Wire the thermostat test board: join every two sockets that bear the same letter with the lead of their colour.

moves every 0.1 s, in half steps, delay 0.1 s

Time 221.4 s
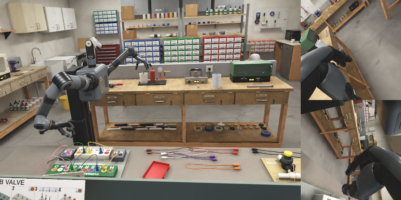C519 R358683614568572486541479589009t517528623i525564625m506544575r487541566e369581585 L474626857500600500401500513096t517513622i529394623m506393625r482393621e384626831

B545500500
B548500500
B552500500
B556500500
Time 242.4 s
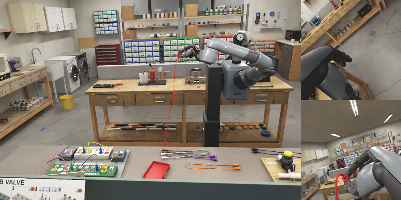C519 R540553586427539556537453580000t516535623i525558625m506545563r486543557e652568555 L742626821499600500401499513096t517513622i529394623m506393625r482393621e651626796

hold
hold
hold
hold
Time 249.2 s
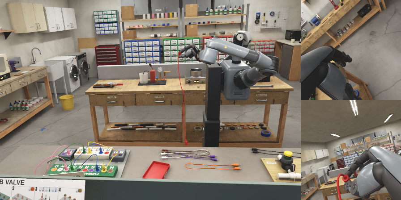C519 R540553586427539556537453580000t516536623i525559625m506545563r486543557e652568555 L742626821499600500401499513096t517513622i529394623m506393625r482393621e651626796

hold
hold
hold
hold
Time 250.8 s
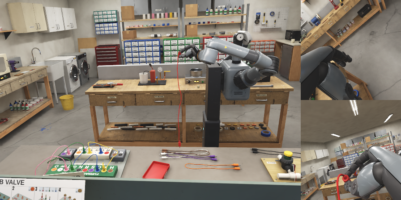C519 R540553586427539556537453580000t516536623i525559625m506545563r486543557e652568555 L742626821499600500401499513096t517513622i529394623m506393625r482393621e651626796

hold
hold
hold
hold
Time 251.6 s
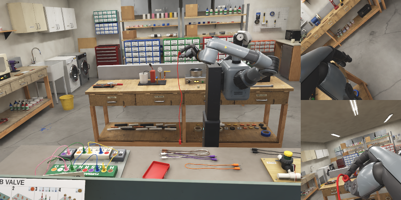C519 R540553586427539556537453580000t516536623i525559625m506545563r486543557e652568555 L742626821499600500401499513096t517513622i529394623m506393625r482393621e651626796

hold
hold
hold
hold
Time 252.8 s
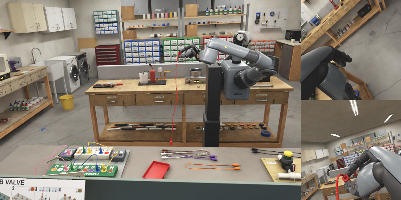C519 R540553586427539556537453580000t516536623i525559625m506545563r486543557e652568555 L742626821499600500401499513096t517513622i529394623m506393625r482393621e651626796

hold
hold
hold
hold
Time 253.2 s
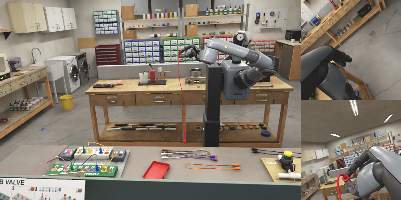C519 R540553586427539556537453580000t516536623i525559625m506545563r486543557e652568555 L742626821499600500401499513096t517513622i529394623m506393625r482393621e651626796

hold
hold
hold
hold
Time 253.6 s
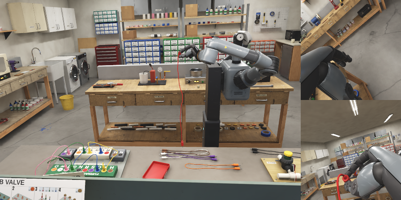C519 R540553586427539556537453580000t516536623i525559625m506545563r486543557e652568555 L742626821499600500401499513096t517513622i529394623m506393625r482393621e651626796

hold
hold
hold
hold
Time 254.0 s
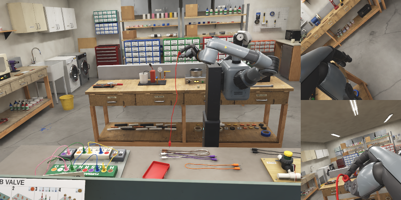C519 R540553586427539556537453580000t516536623i525559625m506545563r486543557e652568555 L742626821499600500401499513096t517513622i529394623m506393625r482393621e651626796

hold
hold
hold
hold
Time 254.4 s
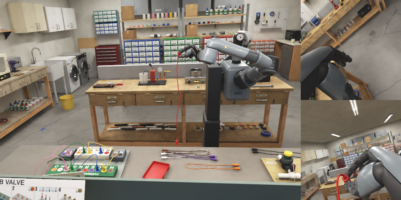C519 R540553586427539556537453580000t516536623i525559625m506545563r486543557e652568555 L742626821499600500401499513096t517513622i529394623m506393625r482393621e651626796

hold
hold
hold
hold
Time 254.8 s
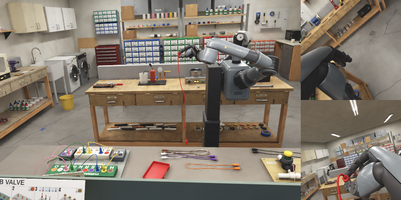C519 R540553586427539556537453580000t516536623i525559625m506545563r486543557e652568555 L742626821499600500401499513096t517513622i529394623m506393625r482393621e651626796

hold
hold
hold
hold
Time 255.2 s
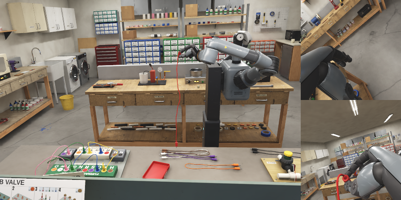C519 R540553586427539556537453580000t516536623i525559625m506545563r486543557e652568555 L742626821499600500401499513096t517513622i529394623m506393625r482393621e651626796

hold
hold
hold
hold
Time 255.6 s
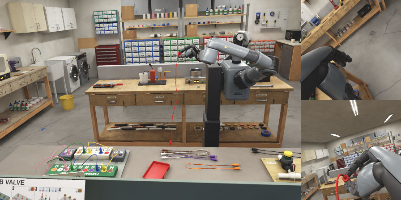C519 R540553586427539556537453580000t516536623i525559625m506545563r486543557e652568555 L742626821499600500401499513096t517513622i529394623m506393625r482393621e651626796

hold
hold
Rt507517494i499483493
hold
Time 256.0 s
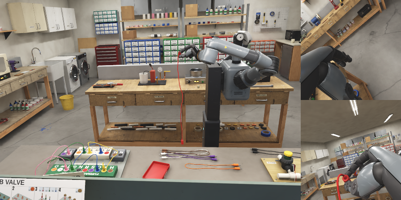C519 R540553586427539556537453580000t516536623i525559625m506545563r486543557e652568555 L742626821499600500401499513096t517513622i529394623m506393625r482393621e651626796

hold
hold
hold
hold
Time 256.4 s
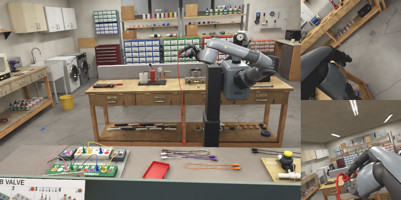C519 R540553586427539556537453580000t517535623i525559625m506545563r486543557e652568555 L742626821499600500401499513096t517513622i529394623m506393625r482393621e651626796

R498502499499498502500
R496512495495494504500
R493522490489490504500
R492526487485486504500
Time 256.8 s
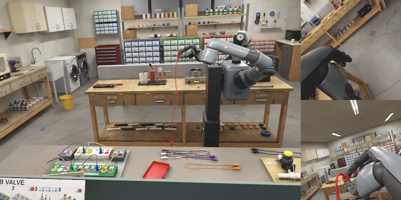C519 R540554586426539554536455582000t517535623i525559625m506545563r486543557e652568555 L742626821499600501401499513096t517513622i529394623m506393625r482393621e651626796

R492528487485486504500t505515495i499486495
R492528487485486504500t504509497i499491497
R490528487485486504500t503507498i499492498
R491528486485486504500i499492497
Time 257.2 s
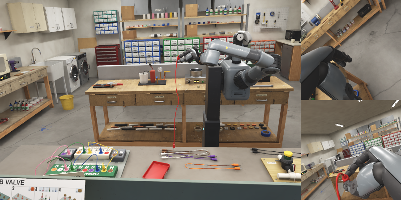C519 R538560583420542542529465589000t517535623i525559625m506545563r486543557e656566557 L742626821499600501401499513096t517513622i529394623m506393625r482393621e651626796

R491528486485486504500
R491526486484486505500
R491528488484486505500
R491528488486486505500
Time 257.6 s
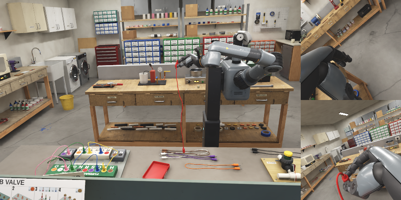C519 R536566579415544528520477595001t517534623i525559625m506545563r486543557e658564558 L742626821499600501401499513096t517513622i529394623m506393625r482393621e651626796

R490528487486486505500
R490528487485486504500
R488530489485488504500
R480540493485492504500
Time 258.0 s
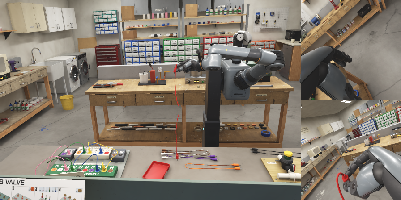C519 R534573576411543515511488599001t517535623i525559625m506545563r486543557e661562560 L742626821499600501401499513096t517513622i529394623m506393625r482393621e651626796

R470556500482494504500
R456584505475496504500
R455608504470496503500t501509497i499491497
R482622501474498501500
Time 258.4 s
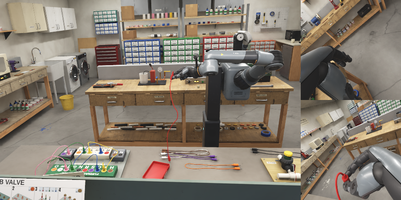C519 R527585575409541504506503600001t517535623i525559625m506545563r486543557e657562559 L742626821499600500401499513096t517513622i529394623m506393625r482393621e651626796

R518626499482498497500t501511497i499490497
R546622495493498492500t503513496i499488496
R559618491504498488500t503514496i499486495
R559618491509496484500t504515495i499484494
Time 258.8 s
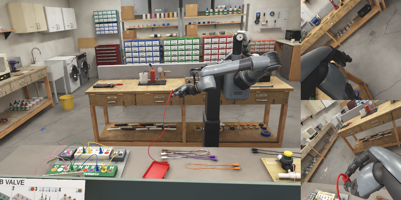C519 R529612575410543497505516599000t516535623i525559625m506545563r486543557e656563558 L742626821499600501401499513096t517513622i529394623m506393625r482393621e651626796

R556618492511494486500t504517494i499482493
R552620494506484485500
R550620497500476483500
R550620497495474479500
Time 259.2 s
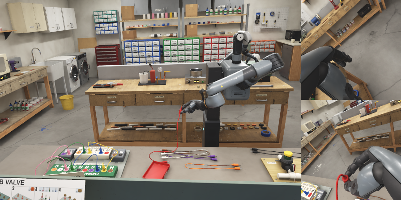C519 R542638573415552495499509600000t515536623i525558625m506545563r486543557e657565557 L742626821499600501401499513096t517513622i529394623m506393625r482393621e651626796

R548616499495476479500
R538604499494482481500
R530588497494488481500
R522568497495492484500
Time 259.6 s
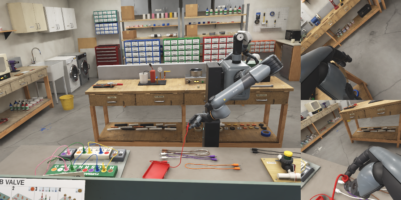C519 R552662572425563479484514598000t515536623i525558625m506545563r486543557e654568555 L742626821499600500401499513096t517513622i529394623m506393625r482393621e651626796

R516548499497494488500
R509526502t505514495i499486494
Rt504509497i499491496
Rt504507498i499493497
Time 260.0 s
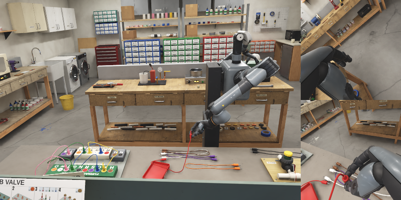C519 R556674572432569474482518597000t515536623i525558625m506545563r486543557e649570553 L742626821499600501401499513096t517513622i529394623m506393625r482393621e651626796

hold
hold
hold
hold
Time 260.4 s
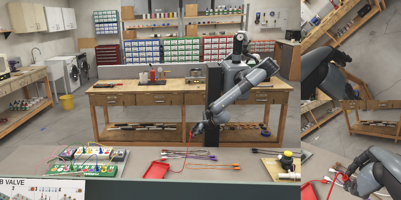C519 R556674572432569474482518597001t517535623i525559625m506545563r486543557e649570553 L742626821499600501401499513096t517513622i529394623m506393625r482393621e651626796

B496500500
B488500500
B480500500
B472500500
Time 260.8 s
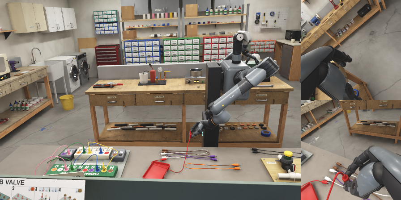C519 R555674572432569474481518597001t517535623i525559625m506545563r486543557e647570554 L741627821499600501401499513096t517513622i529394623m506393625r482393621e649626796

B464500500
B456500500
B450500499
B445500499
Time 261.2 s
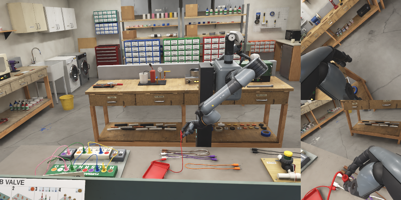C519 R539674574432569474482518597001t517535623i525559625m506545563r486543557e632570556 L726626823499600501401499513096t517513622i529394623m506393625r482393621e634626798

B440500499
B435500500
B432500500
B430500500
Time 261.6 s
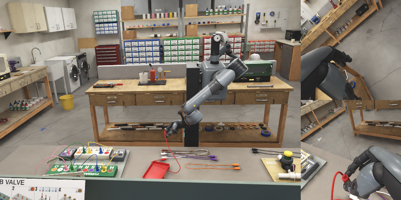C519 R514674578432569474482518597001t517535623i525559625m506545563r486543557e607570559 L701626827499600501401499513096t517513622i529394623m506393625r482393621e609626802

Rt501508498 B429500499
B428500499
B429500499
B431500500
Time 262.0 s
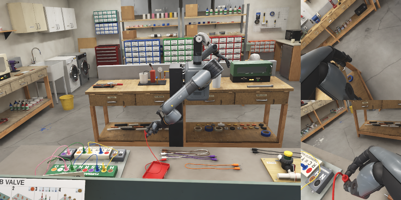C519 R483674582432569474482518597001t516535623i525559625m506545563r486543557e576570563 L670626831499600500401499513096t517513622i529394623m506393625r482393621e579626806

B434500500
B437500500
B442500499
B447500499
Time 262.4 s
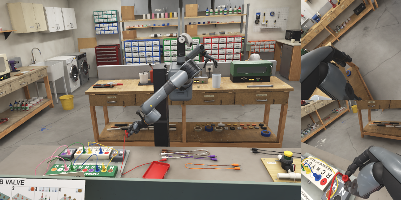C519 R454674586432569474482518597000t516535623i525559625m506545563r486543557e548570567 L641626835500600500401499513096t517513622i529394623m506393625r482393621e551626810

B454500499
B461500500
B468500500
B475500500
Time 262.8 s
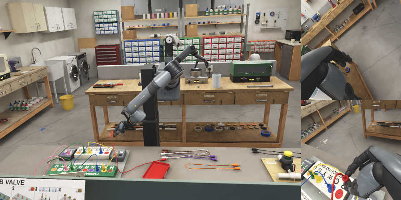C519 R433674589432569474482518597000t516535623i525559625m506545563r486543557e527570570 L621626837500600500401500513096t517513622i529394623m506393625r482393621e530626813

B484500500
B492500500
hold
hold
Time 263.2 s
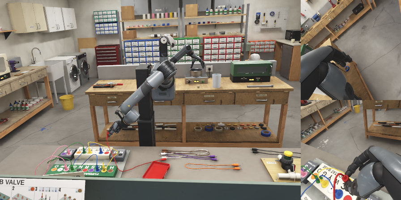C519 R426674590433569475482518597000t516535623i525559625m506545563r486543557e519570571 L613626838500600500401500513096t517513622i529394623m506393625r482393621e523626814

hold
hold
hold
R496536499
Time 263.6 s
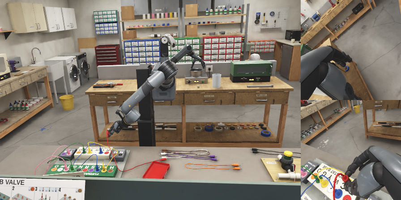C519 R427674590432569475482518597000t516535623i525559625m506545563r486543557e520570571 L614626838499600501401499514096t517513622i529394623m506393625r482393621e523626814

R495572496
R495588496
R494582495500498500500t503510497i499491497
R495552496t503508498i500493498
